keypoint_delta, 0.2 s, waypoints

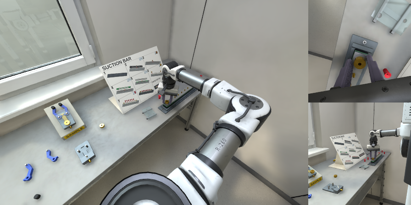R 80 537 533, 0 100 0, -97 0 26, 31. Base. Head -9 46. Camera 598, 0 72 70, 100 0 0

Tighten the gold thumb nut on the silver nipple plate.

R500500500471500514529500486 B500500500
